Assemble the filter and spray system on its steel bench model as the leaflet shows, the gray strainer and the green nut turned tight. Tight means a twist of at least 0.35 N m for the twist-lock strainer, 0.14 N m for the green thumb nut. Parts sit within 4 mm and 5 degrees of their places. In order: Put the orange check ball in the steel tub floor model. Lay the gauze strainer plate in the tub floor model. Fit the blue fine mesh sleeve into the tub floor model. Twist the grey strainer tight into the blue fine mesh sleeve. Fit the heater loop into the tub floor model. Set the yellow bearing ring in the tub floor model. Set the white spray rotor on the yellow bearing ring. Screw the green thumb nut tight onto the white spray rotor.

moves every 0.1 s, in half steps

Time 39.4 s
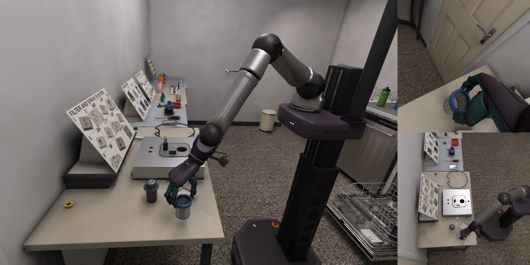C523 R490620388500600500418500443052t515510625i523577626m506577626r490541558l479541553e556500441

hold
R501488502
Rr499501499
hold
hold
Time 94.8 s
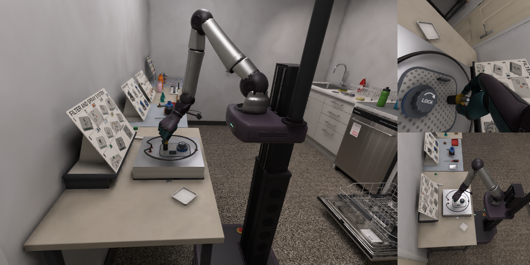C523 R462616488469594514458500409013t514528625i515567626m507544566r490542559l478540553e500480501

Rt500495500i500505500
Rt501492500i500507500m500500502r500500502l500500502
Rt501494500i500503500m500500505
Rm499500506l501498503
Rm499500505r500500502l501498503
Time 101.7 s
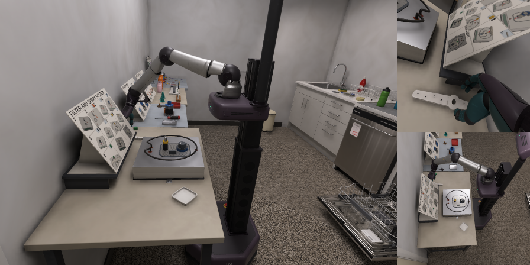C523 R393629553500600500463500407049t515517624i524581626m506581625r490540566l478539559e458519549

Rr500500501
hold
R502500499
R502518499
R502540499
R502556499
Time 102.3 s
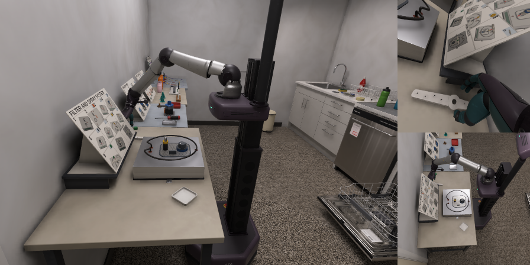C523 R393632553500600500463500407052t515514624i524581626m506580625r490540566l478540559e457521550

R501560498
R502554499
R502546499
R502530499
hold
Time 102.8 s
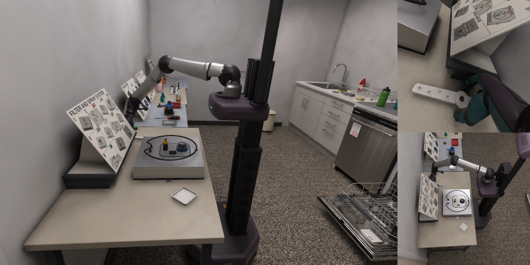C523 R393642553500600500463500407052t515514624i524581626m506580625r490540566l478540559e456530550

hold
hold
hold
Rt500505500i500495500m500495500
hold
Rt500505500i500495500m500495500
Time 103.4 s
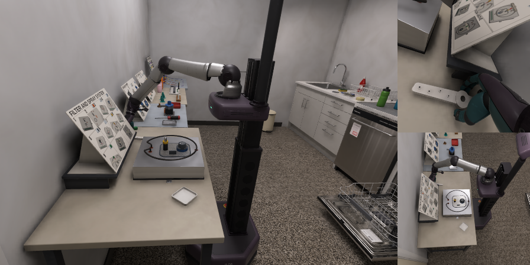C523 R393643553500600500463500407045t515517624i524577626m506577625r490540566l478540559e456531550

Rt500504500i500494500m500495500
Rt500504500i500494500
Rt500504500i500494500m500496500
Rt500501500i500499500m500496500
Rt500499500m500495500
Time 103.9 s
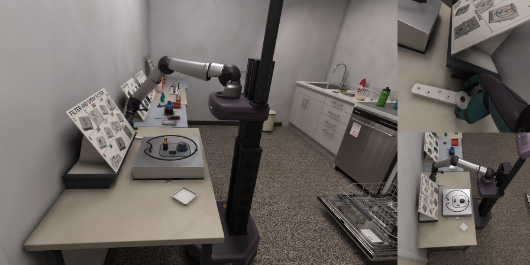C523 R393643553500600500463500407036t515520625i524572626m506571625r490540566l478540559e456531550

Rt500503499i500497499m500499500
Rt501511498i499493499m500498499r500500498l501500499
Rt501515497i499492498m500497498r500500497l501500497
Ri499493499r500500497
R502496501m500495499r500500497
R502486501t501513498i499492499r500500497l500500498
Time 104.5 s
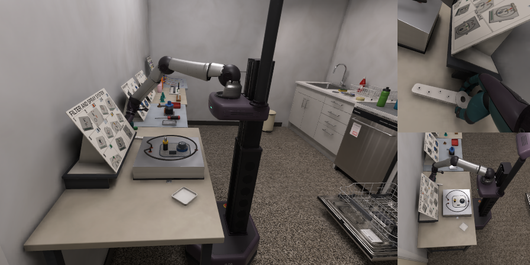C523 R393643553500600500463500407034t515521624i524570626m506570625r490540563l479540556e456531550

R502470501i499492498r500500497l500500498
R502448501t501513498m500494498r500500497l500501498
R502432499t501514497r500500497l500501498
R502420499t501515497l500501498
R502416499i499492498r500501498l500501498e511434491
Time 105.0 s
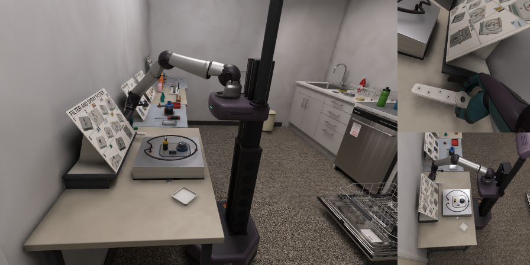C523 R393634553500600500463500407033t515521624i524570625m506570625r490540559l479541553e457523549

R502414499l500501498e512436493
R502414501t501516497m500494498r500501499e514438494
R502416501r499501499e515442492
R502416501e515446492
R502416499t501517496i499491498m499493498r499501499
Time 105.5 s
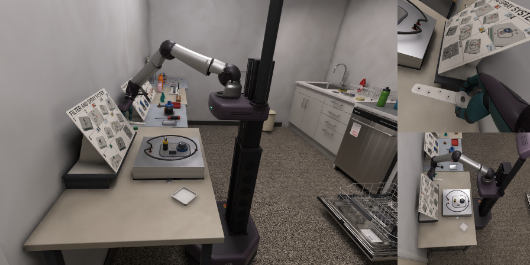C523 R393618553500600500463500407033t515522624i524570625m507570625r490541557l478542551e460510548

R502414499r500501499
R502414499r500502499
R502418501t502517496
R502424501
R502438499
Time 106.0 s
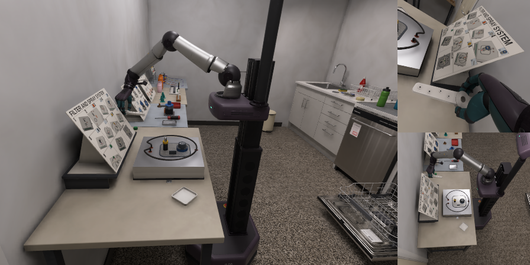C523 R393601553500600500463500407033t515522624i524570625m506570625r490543556l478542551e463499545

R502458499
hold
hold
hold
hold
hold
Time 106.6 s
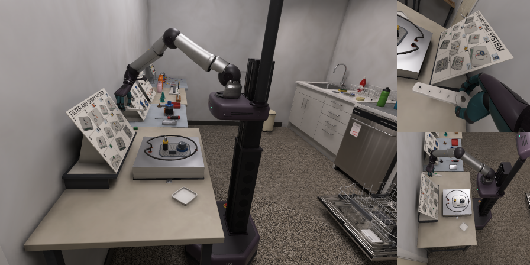C523 R393596553500600500463500407033t515522624i524570625m506570625r490543556l478542551e465497544

B493497500
B480491500
B467485500
B459481500
B460482499
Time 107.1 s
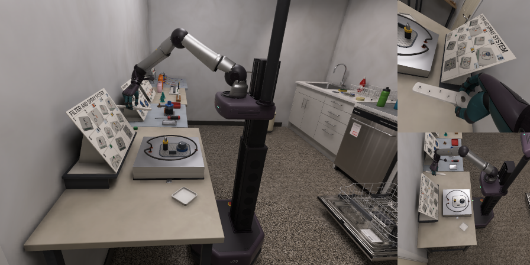C523 R405595560500600500463500407033t515522624i524570625m506570625r490543556l478542551e477496551

B470486499
R495504496 B486493500
hold
hold
hold
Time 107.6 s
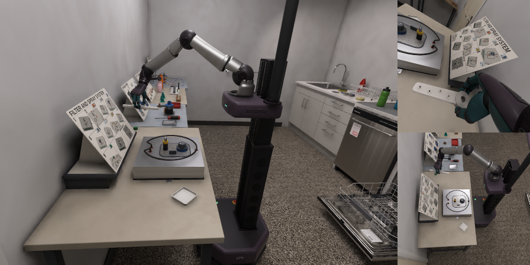C523 R412596564500600500463500407033t515522624i524570625m506570625r490543556l478542551e484497556

hold
hold
hold
hold
hold
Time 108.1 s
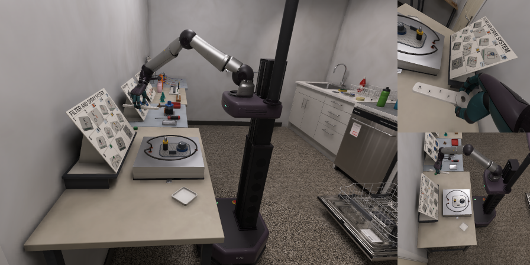C523 R412596564500600500463500407033t515522624i524570625m506570625r490543556l478542551e484497556

hold
R521500470500514500500
R539504440500532500500
R561506405500548500500
R576508382500560500500t500517496i498490498m501492497
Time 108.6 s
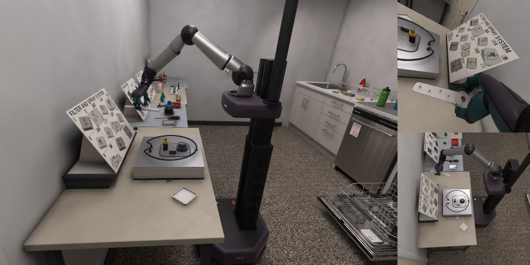C523 R416596557500600500450499413033t515522624i524570625m506570625r490543556l478542551e487489551

R585510372500566500500
R587510371500566500500
R585510380501562498500e560432454
R577510393501556498500e554446471
R573510402501552498500e543460464
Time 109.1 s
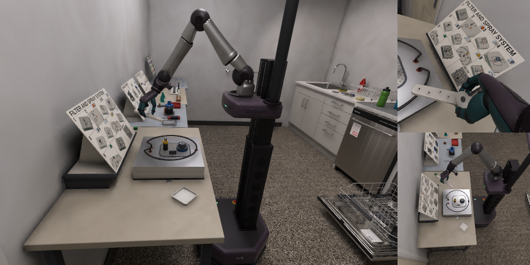C523 R432598532499600499418499442033t514522624i524569626m507570625r490543556l478542551e500473540

R571510408501548496500e534472420
R569510409501546496500e535482373
R564510410501548498500
R563508407502550501500t502517496
R565506406502552501500
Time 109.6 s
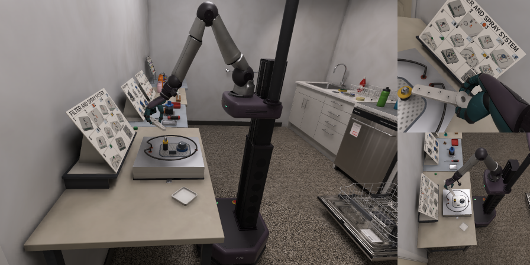C523 R445601513500600500404500472033t514522624i524569626m507570625r490543556l478542551e508470517

R566506402502554501500
R569506399500556500500e612528326
R567506398499554502500e626538338
R561506407499540502500
R550504423499526502500
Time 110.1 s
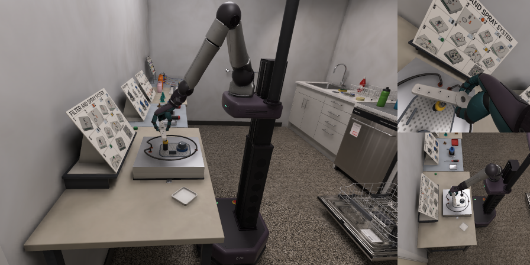C523 R457602495501600500400501505033t515522624i524569626m507570625r490543556l478542551e529475484

R532502451
hold
hold
hold
hold
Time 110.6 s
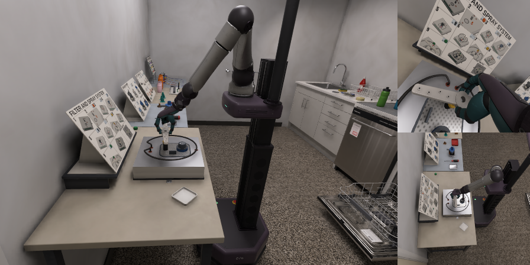C523 R462603487500600500401500513033t515522624i524569626m507570625r490543556l478542551e537478477

hold
Rt503517496
hold
R503498505
hold
hold
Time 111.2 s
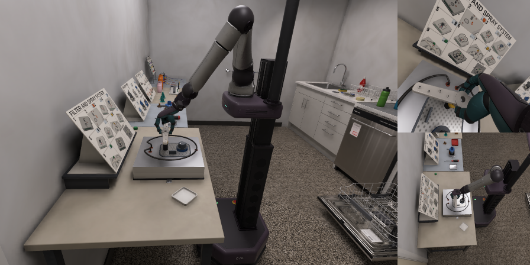C523 R462603487500600500401500513033t516522624i524570626m507570625r490543556l478542551e537478477

hold
R499508504498500499500
R498518506
R498526506
R501528504498500499500
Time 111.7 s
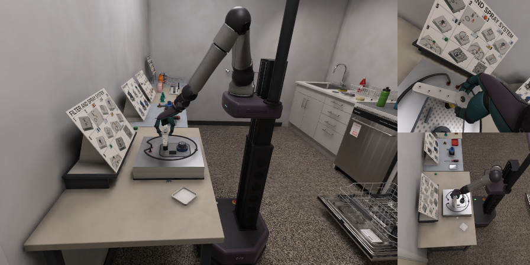C523 R461606488500600500401500513033t516522624i524570626m507570625r490543556l478542551e534479477

R501528502
R503526503
R501528502
R501528502
R501522502
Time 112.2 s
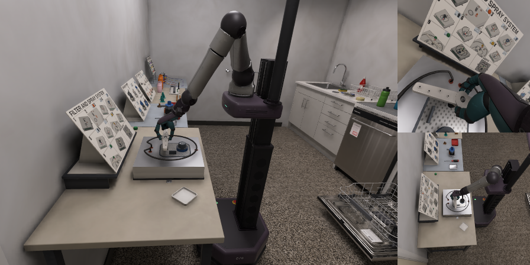C523 R461612488501600499401501513033t516522624i524570626m507570625r490543556l478542551e530483475

Rt500517496m500493498
hold
hold
hold
Rt501509499i499495499m500496499
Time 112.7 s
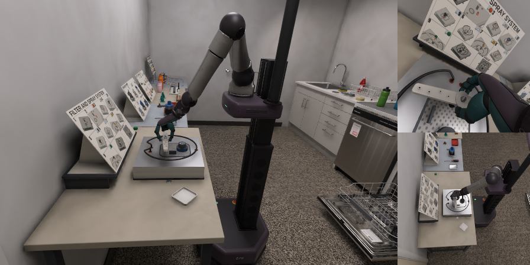C523 R461613488500600499401501513033t515522624i524570626m507570625r490543556l478542551e529484474

Rt501500500i500499500m500499500
Rt500498500i500502500m500502500
Rt500496500i500505500m500505500
Rt500493500i500510500m500509500r500499502l500499501
Rr500500504l500499503
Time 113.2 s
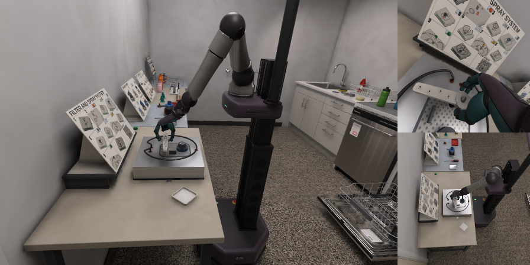C523 R462613488501600499401501513047t515515625i524577626m507577625r490543557l478541552e529484474

Rt500497500m500504500r500499504l500499503
Ri499501500r500497504l501499505
R501492502r500497504l500500503
R501482502r500499505l500500503
R501464502
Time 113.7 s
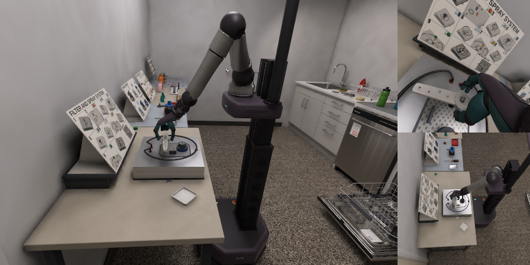C523 R461612488501600499401501513051t515514625i523580626m507579625r490540564l478540557e530483474

R501444502r500500502
R501432502r500500501l501500501
R503428503r500500501
R503440503
R501460502l500499501
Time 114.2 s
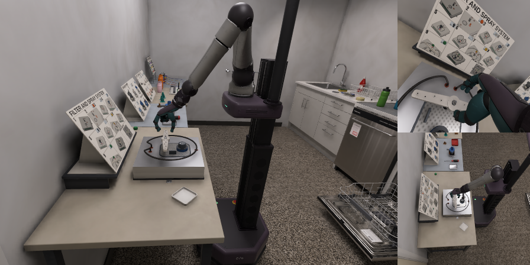C523 R462599488500600499401501513051t515514625i523580626m507579625r490540566l479540558e537475479

R501480502
hold
hold
hold
R480498534502500501500t500501500
R458498569504500499500t500506500i500497500m500498500r500500499
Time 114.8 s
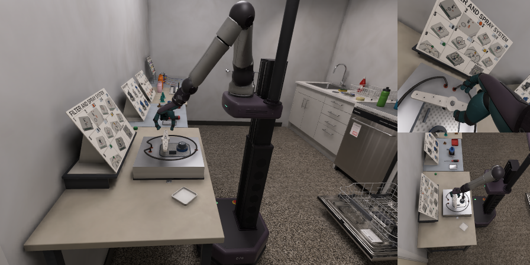C523 R461598488501600499401501513051t515514625i523580626m507579625r490540566l478539559e538473481

R432498606506500500500t500503500r500501500
R416498630506500500500t500506499i500496499m500497499r500500499
R409498643508502500500t500499500i500499500m500499500r500500501
R407498649508502500500
R405498650509502498500
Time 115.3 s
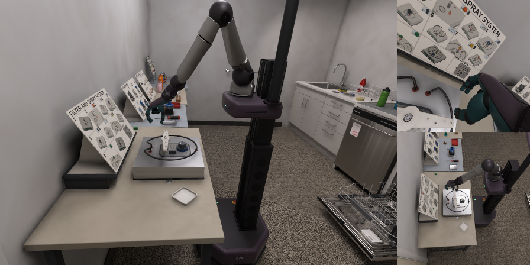C523 R445598513501600504401501514044t515518624i523576626m507577625r490540566l478539559e517472497

R404498652509502498500
R404496652508502500500
R406498653508502500500
R406502653508502500500
R407512651508502500500
